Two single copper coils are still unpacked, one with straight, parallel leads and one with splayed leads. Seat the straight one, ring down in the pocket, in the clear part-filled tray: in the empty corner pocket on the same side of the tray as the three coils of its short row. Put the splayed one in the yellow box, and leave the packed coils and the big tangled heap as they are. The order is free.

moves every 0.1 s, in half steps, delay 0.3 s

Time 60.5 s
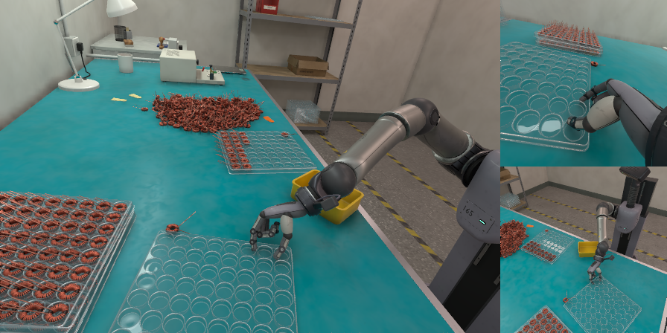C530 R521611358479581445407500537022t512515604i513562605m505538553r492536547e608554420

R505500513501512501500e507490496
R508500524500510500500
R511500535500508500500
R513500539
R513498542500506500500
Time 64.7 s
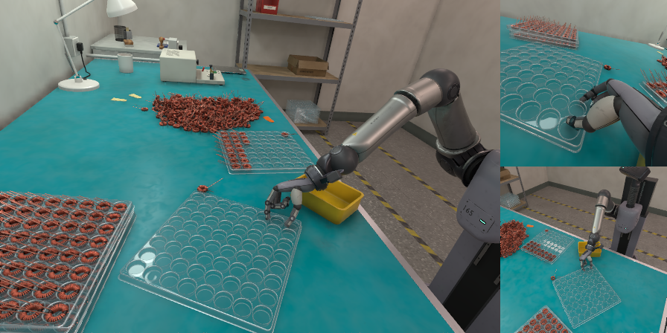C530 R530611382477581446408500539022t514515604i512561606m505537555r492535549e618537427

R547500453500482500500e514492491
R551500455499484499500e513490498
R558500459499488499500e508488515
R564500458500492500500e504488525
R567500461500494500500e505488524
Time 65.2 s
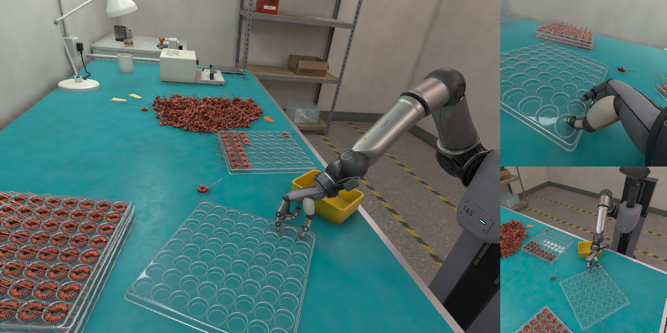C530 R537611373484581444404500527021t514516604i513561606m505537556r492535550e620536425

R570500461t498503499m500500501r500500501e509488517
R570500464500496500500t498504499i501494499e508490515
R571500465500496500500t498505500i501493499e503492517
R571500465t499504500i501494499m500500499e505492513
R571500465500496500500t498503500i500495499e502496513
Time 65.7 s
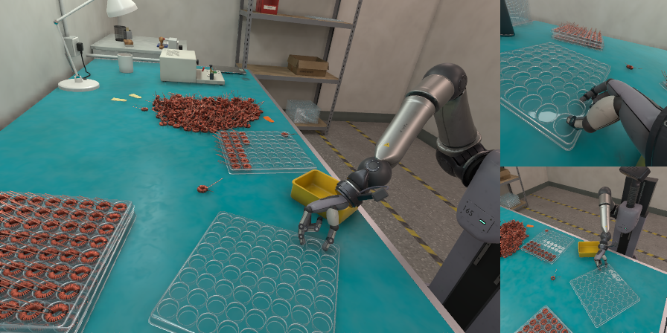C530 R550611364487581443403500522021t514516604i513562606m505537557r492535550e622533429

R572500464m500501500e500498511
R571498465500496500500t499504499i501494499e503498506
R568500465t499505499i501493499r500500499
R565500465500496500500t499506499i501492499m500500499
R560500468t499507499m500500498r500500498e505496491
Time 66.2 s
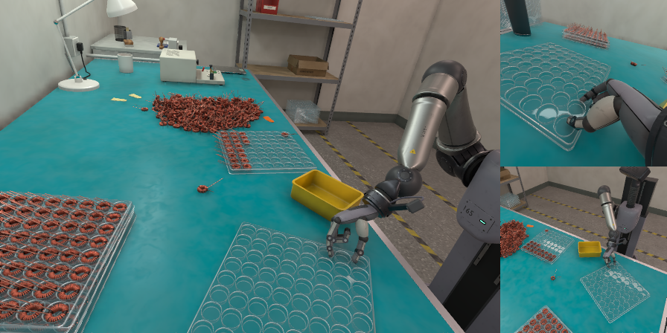C530 R563611358487581443402499521021t513516605i512562605m505537556r492535551e622532431

R553500473t499508499i502491499m500500498e496502502
R542500479t498506499i501492499m500500498r500501498e493504502
R533500485t499507499
R526498486500498500500i501491498
R521500489m500500499
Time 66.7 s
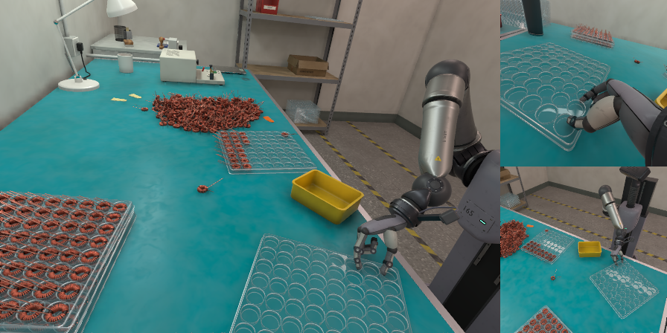C530 R576611352488581442402499519021t513516604i513561606m505538555r492535548e623532430

R515500492t499505500i501494499
Rt499506499i501493499
Rt499507499i501492499
Rt499508498i501491498
Rt499507499
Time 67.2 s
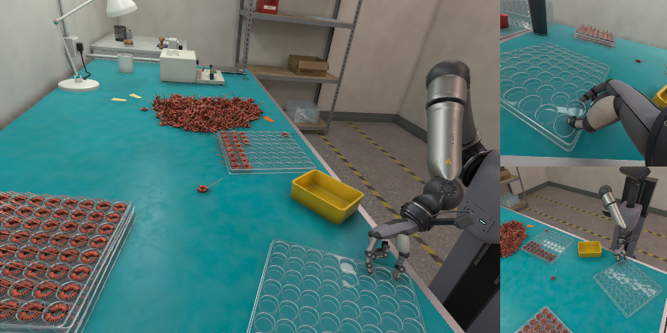C530 R579611350489581442402500518021t513516605i513561605m505537553r492536547e623532429

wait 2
R500498500500496500500
R500498500500492500500
R500500500500486500500r500500499
R500500500500484500500
R500500500500482500500
R501500499500480500500
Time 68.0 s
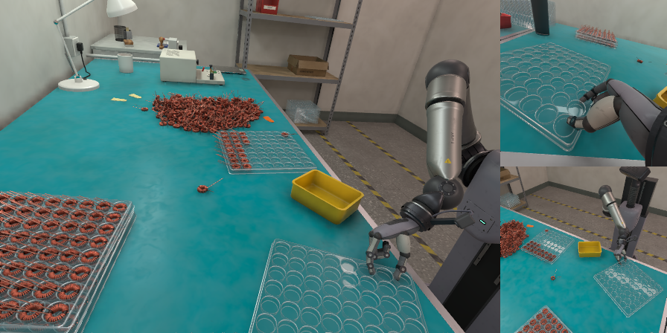C530 R580611350490581442401500516021t513516604i513561605m505537553r492536547e623532429

R501498499500480500500
R501498501500480500500
R501498501500480500500
R500498500500480500500
R500498500500482500500t497509499
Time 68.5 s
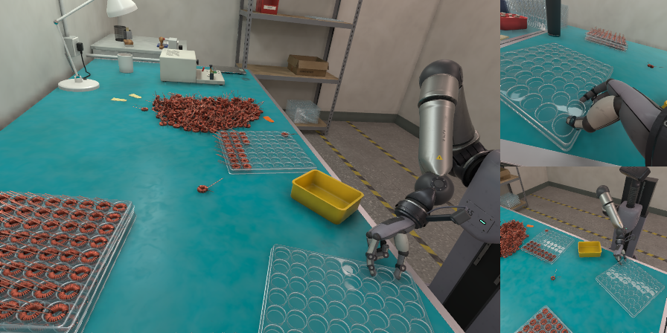C530 R580611350499581441400500502021t514515605i512560605m505537553r492536547e621533434

R501498499500482500500t497507499i501493499
R501500499500484500500t498508499
R500500500500486500500i501492499
R500500500t499508498
hold
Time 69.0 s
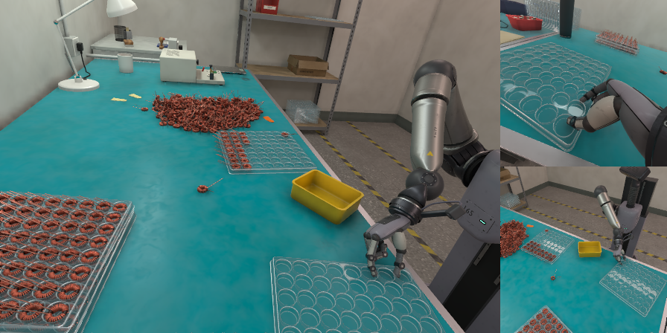C530 R580611350505581442400500491021t513515605i512561605m505537553r492536547e620533436

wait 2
Rt498506499i501494499
Rt499502500i500498500
Rt500499500i500501500
Rt500498500i500502500
Rt500497500i500503500
Rt500496500i500504500
Rt500493500i500511500m500499504r500499504
Rt500495500i501511500m500500505
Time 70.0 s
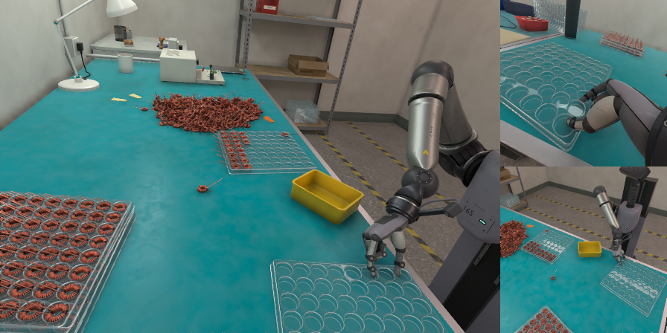C530 R580611350508581442401500486025t513513604i512563605m505537553r492536547e619534438

Ri501510499m500500505r500500505
Ri500502500m500500505r500499505
R501498499i500498500
R501490499504500501500m500500503r500499503
R501478499509500503500i500498500
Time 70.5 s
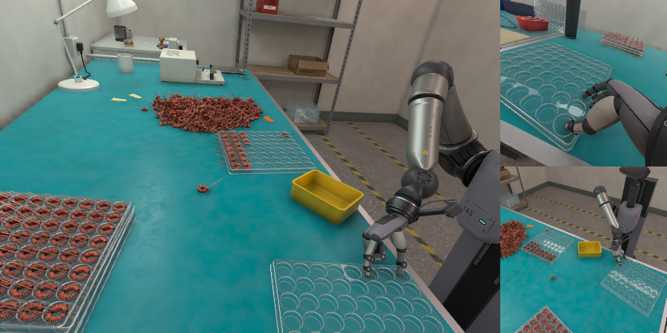C530 R580611350508581442401500486036t513507604i513575605m505537559r492535552e619534438

R497462497514500502500i500499500m500500501e565456460
R493448496517500502500e567458464
R484438496520500505500
R480436495521500504500
R481442496521500504500
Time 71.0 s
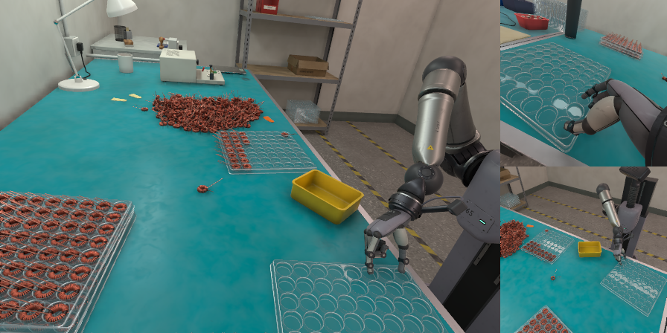C530 R580608350508584446401500486035t513507604i513572605m505537562r492534555e624530435

R486452498520498499500
R490468499514498500500
hold
hold
hold
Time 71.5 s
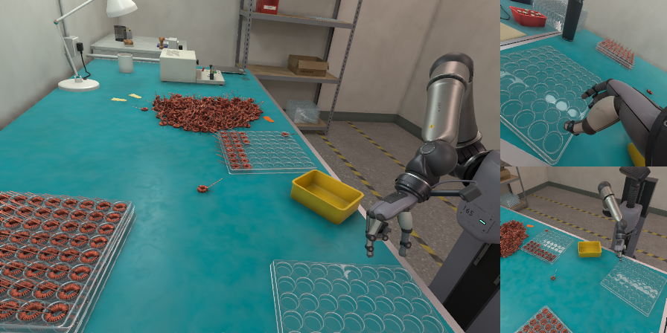C530 R576597350506591458401500486035t513507604i513572605m505537562r492534555e627528434

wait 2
Rt502502501i500503500m500500501
Rt521514500i503517497m499502515r500499506
Rt540535490i508534489m498524538r499506528
R503498500t541553475i513540480m498567536r494540545
Rt525550470i510532477m500589504r490583522
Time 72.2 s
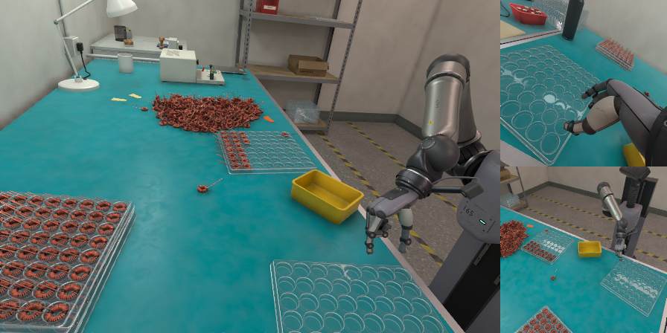C530 R576595350506591460401501486035t515508605i513574605m505537563r492534555e626529435

Rt506534478i508518483m501569481r490582493
Rt498518488m502531480r494547480
Rm501510490r498516486
Rt497504498r499506494
Rt498502499i501500500
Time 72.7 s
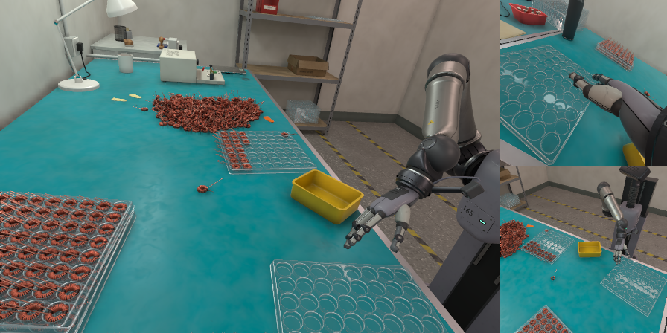C530 R576595350506591460401501486043t561565578i526620582m504622592r483607594e626529435

Rm500501499
R489500506501500501500i500494507m500491510r501492509
R467504518503500506500i499491510m500488512r501490511
R440508534507498510500m500489511r501491509
R417512551510498512500i498491508m500486511r502489509
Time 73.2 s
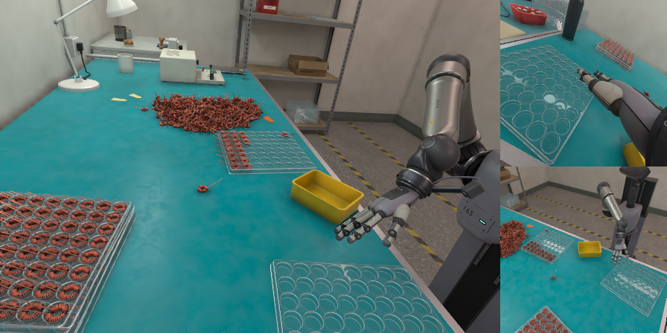C530 R576595350506592460401500486039t558574573i529621580m505630584r481622581e626529435

R399514561512498514500i498488509m500493506r502488508
R389516569512498517500i499497502m500492505r501495504
R386516572513498518500i499494503r500496503e458534527
R385516573513498518500i500499501m500498501r500497502
R383516572516498518500t498501499i500495503m500493504r501494503
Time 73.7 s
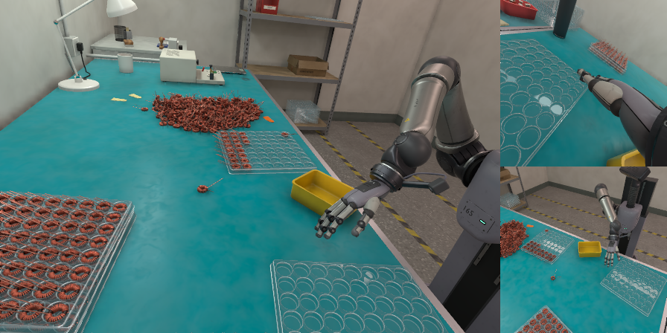C530 R560598360500594466401494484023t558574573i526606594m505613600r483606596e621532439

R383516572515498517500t500499500i500498501m500500501r500499500
R383516572513498518500t501499500
R385516573513498518500m500503498
R385518573513498518500
R385518573515498519500
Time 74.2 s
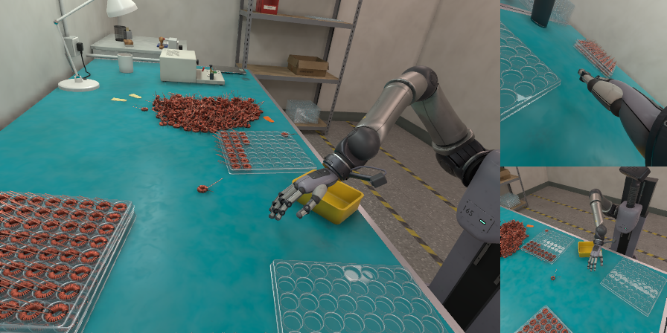C530 R538601373490596474403485482019t557574572i526603596m505609603r483602598e614539443

R383516572512498519500
R385516570512498519500
R386514569512498519500
R390516567513498518500
R401514561512498517500
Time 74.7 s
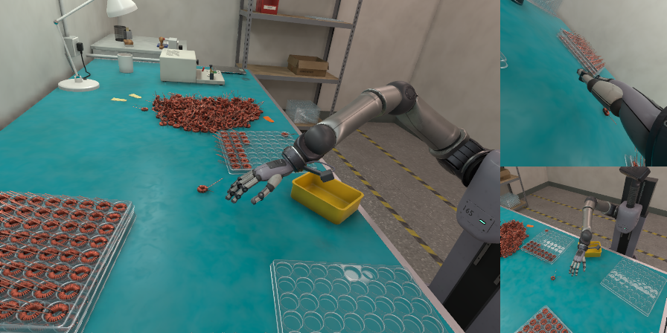C530 R513605389478596483406475478021t558573573i526603596m505610601r483603597e604553445

R417512554510498515500
R440508540
R467504527504500507500
hold
R497498503
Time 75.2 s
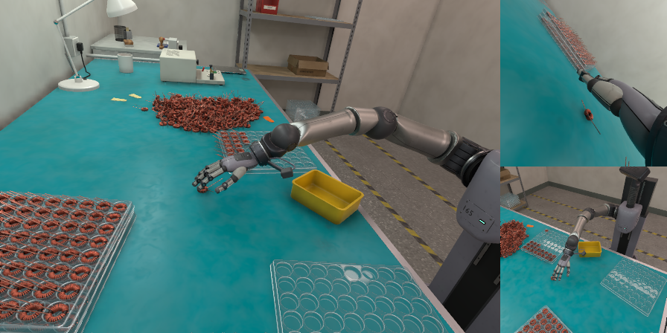C530 R495607400469595489409467474021t558573573i526603596m505610601r483603597e598567442

hold
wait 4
R504496498
hold
hold
hold
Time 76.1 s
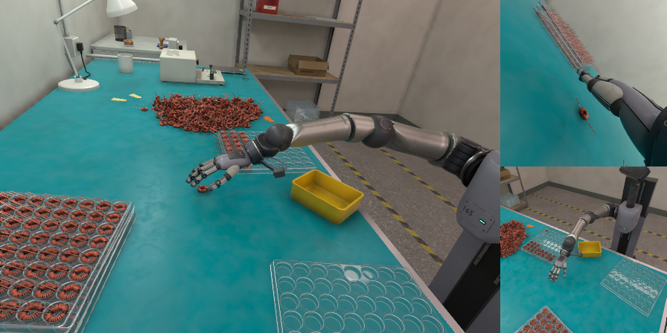C530 R492608403467594491410466474021t558573573i526603596m505610601r483603597e597573439

hold
R501514499
R501530499
R501544499
R503548497
R501542499
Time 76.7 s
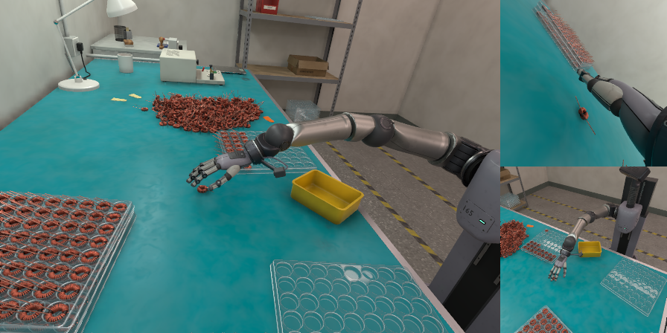C530 R492609403467594491410466474021t558573573i526603596m505610601r483603597e597573440

R503532500
R504520507
R509510514
R512502519
R515498522e503482538
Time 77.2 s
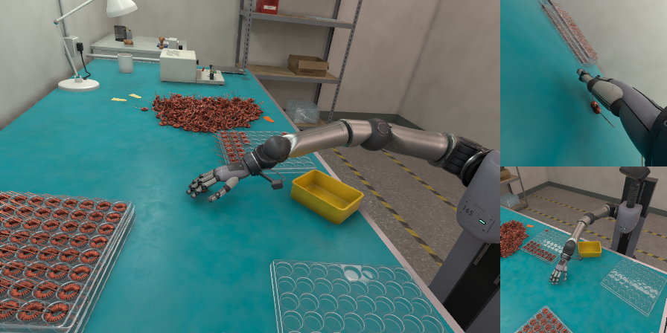C530 R492617403467594491410466474021t558573573i526603596m505610601r483603597e597576440

R512498519e502488532
R510498515e504490525
R516496509
R526494508501500499500
R538490506503506491500
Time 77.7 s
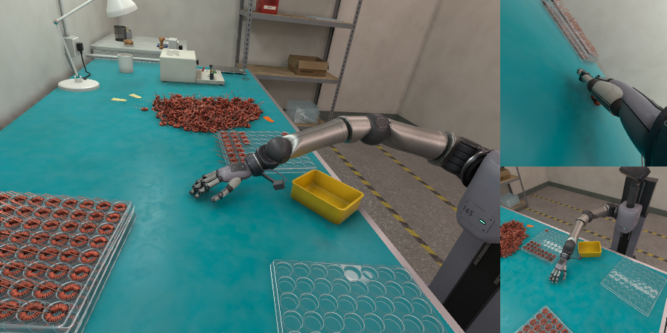C530 R494618407467594491410466474021t558573573i526603596m505610601r483603597e597573446

R548488504505512483500
R558482502506518476500
R565480501507520469500
R571476498507522466500
R573476495506524464500
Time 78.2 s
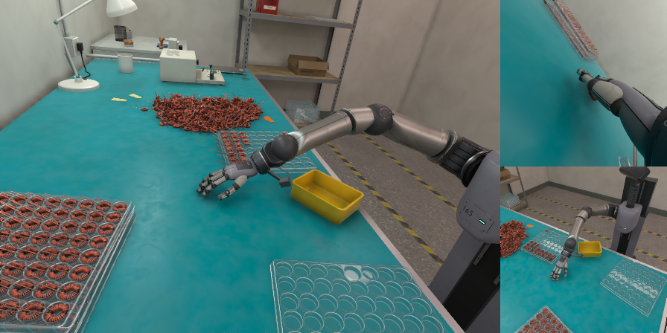C530 R500617408472596493407471477021t558573573i526603596m505610601r483603597e600564449

R573478492506524467500
R575480491505524472500
R575486488502524480500
R572490485501522487500e525454499
R565494487500520494500e525458499
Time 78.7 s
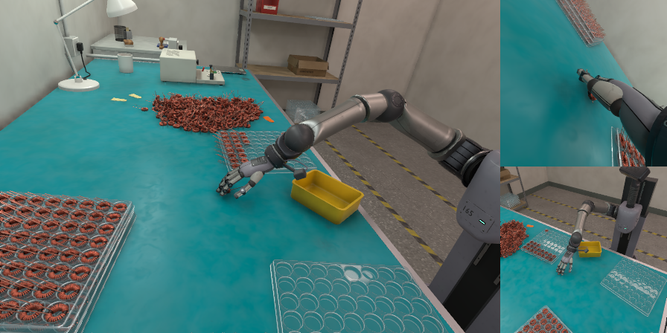C530 R512614408491600499401491489021t558573573i526603596m505611601r483603597e603556448

R552494488500516497500e523466499
R532484492500512500500e517474499
R515468495
R506446497
R501432499
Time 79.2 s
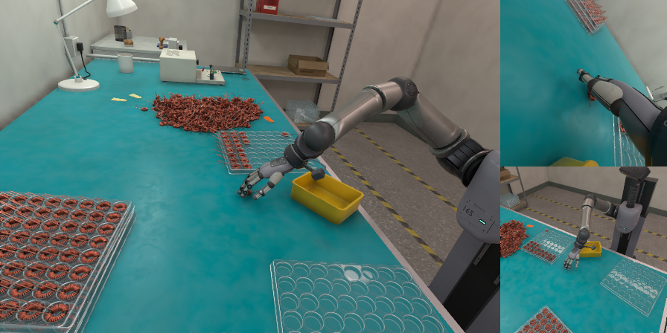C530 R526612405500600500400500505021t558573573i526603596m505611601r483603597e609546448

R504432498
R504440498
R504460498
R504476498
hold
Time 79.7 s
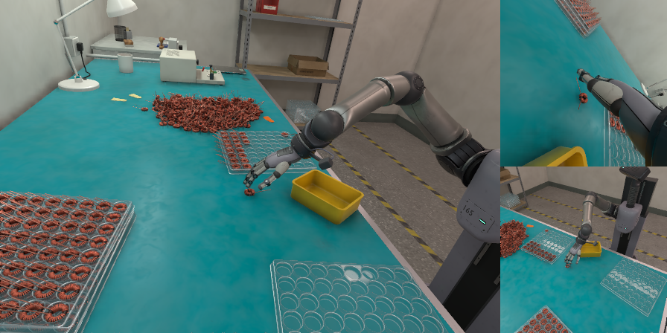C530 R528602405500600500400500507021t558573573i526603596m505611601r483603597e611543448

hold
hold
hold
Rt501498502i499499501m500498501
Rt505483512i496497503m499482506r501493503
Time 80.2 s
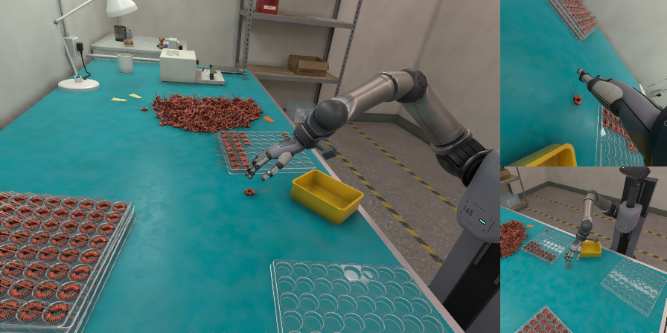C530 R528598405500600500400500507021t558573573i526603596m505611601r483603597e612542448

Rt495455527i491492506m499447499r504468505
Rt469432530i491488507m500433474r507437485
Rt452436518i492489505m501451459r507442461
Rt464458505i495493503m501479466r507468456
Rt482479497m501496483r502493473
Rt494491498m501499493r500499490
Rt494496499
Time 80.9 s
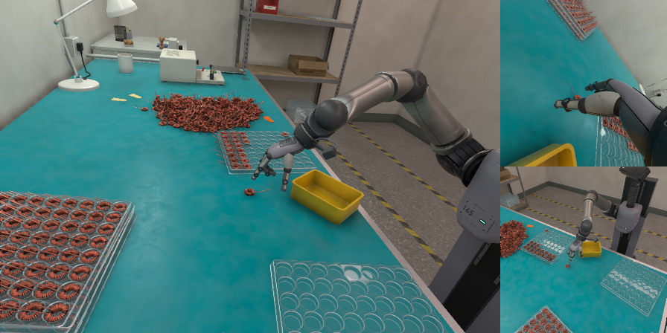C530 R528598405500600500400500507044t535510606i516592603m504541581r490541583e612542448

R496502502500496500500t495508499i499492501
R483506506500488500500t497514496i499489497
R471512511500478500500t499513494i500487491
R457516514500468500500i500488487
R448520517500462500500i501490490
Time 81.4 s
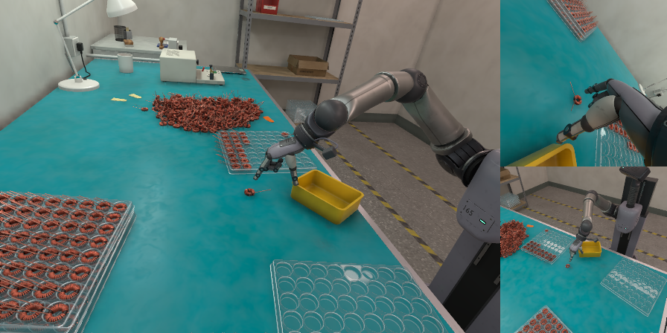C530 R528598405500600500400500506059t513490603i513587605m506537563r492534556e611542448

R445522520500462500500i500497495
R450520519501464501500t499495489i501497499
R458516515501470501500t499500488i500498500
R471512511500478503500t500505495
Rt500509500i501491498m500500498r500500498
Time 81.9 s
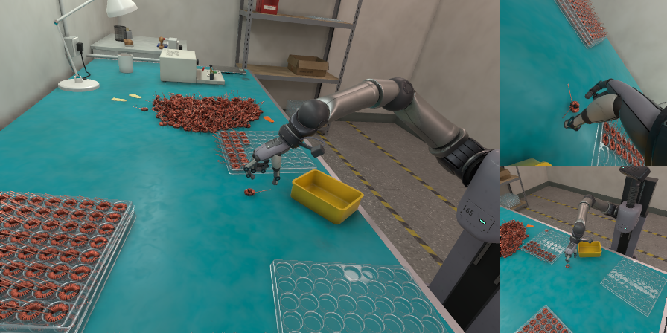C530 R520601408501600500401501486031t514508604i513567591m506537563r492534556e606550451

R494502503t500503497i500500499m499500500r500500499
R500498500500498500500t500500496i500502500
Rm500500501r500500501
Rt500499500i500499501
Rt501502500i500501501
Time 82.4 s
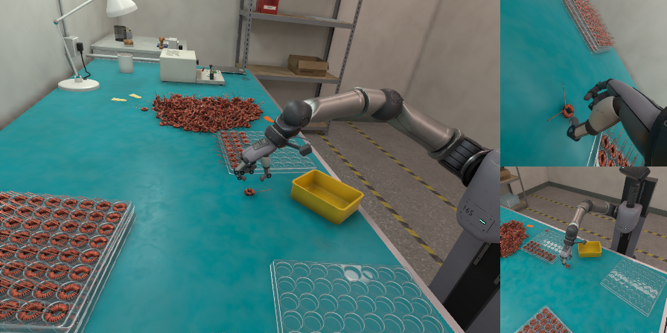C530 R514604410500600500404500472024t513513594i514561590m505537562r492534555e603557452

Rt500502499i500501500
Rt500501499
R501506499
R501524499
R500540500
R500550500
R501548499
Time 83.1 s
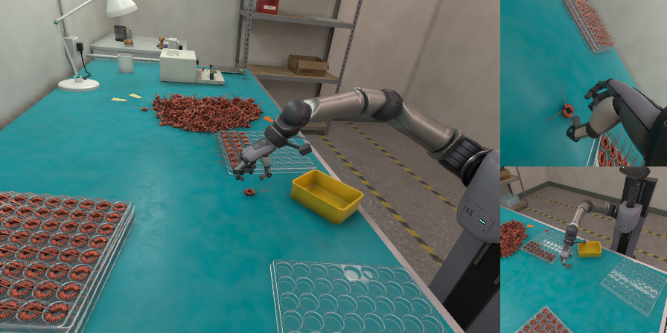C530 R514604410500600500404500472026t513513590i513566591m505537563r492534556e602557451

R501540499e495518506
R501526499
hold
R501506499
hold
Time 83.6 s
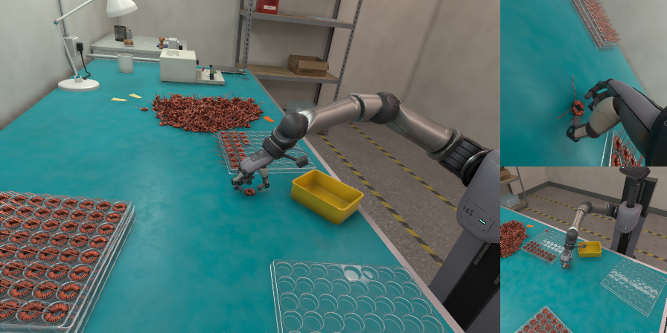C530 R513613410500600500404500472026t513513590i513566591m505537563r492534556e601560452

Rt500504500i500495500
hold
Ri500495500
Rt501502500i501495500
Ri501495500
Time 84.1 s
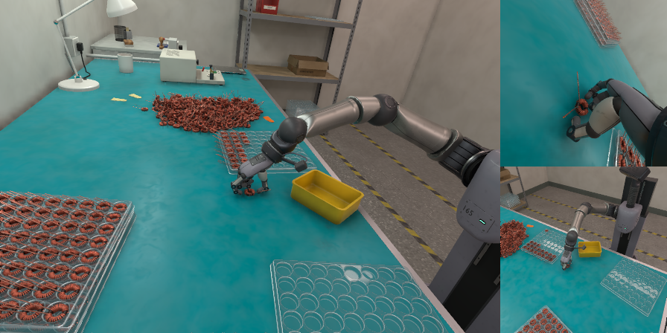C530 R513615411500600500404500472023t513515590i513563591m505537563r492534556e601561452

Rt501502500i501495500
Rt500504500i500495500
Rt500503500i500498500
Rt500501499m500500499r500500499
Rt500503499i501497499m500500497r500500497
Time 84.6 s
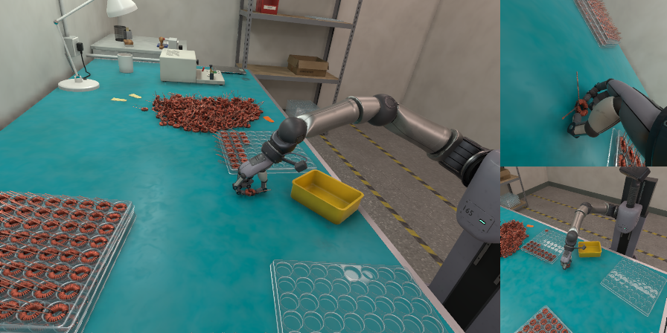C530 R513615411500600500404500472016t514518590i515556591m505537563r492534556e601561452

hold
Rt500504499i501495498m500500497
Rm500500497r500500498
Rr500500498
Rm500500497r500500498
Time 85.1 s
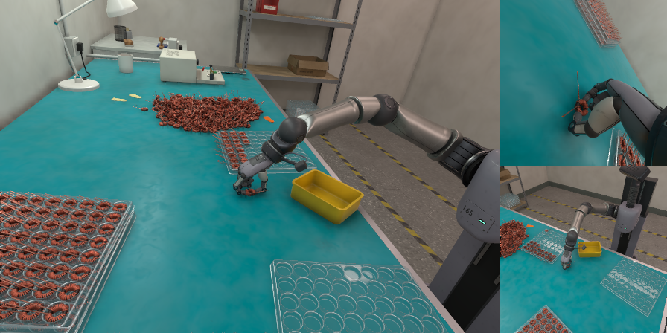C530 R513615411500600500404500472014t514520591i515556592m505537560r492534553e601561452

hold
Rm500500498r500501498
R503490500
R504474498
R507450498500502500500
R513424498500506500500m500501499r500501499
R528408499500514500500
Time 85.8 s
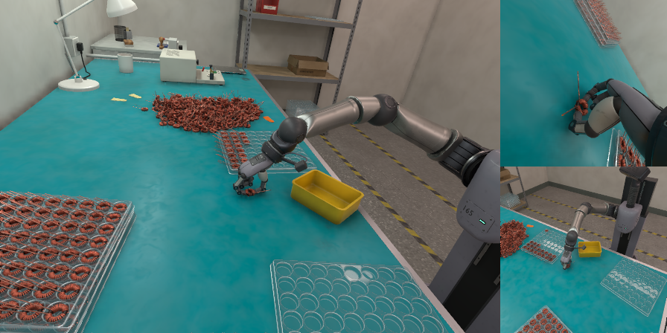C530 R513615411500600500404500472013t514521591i515556592m505537555r492534549e601561452

R548400498500524500500
R572412499501532501500e552418521
R596434500501536501500
R613460502500538500500
R623480503500538500500
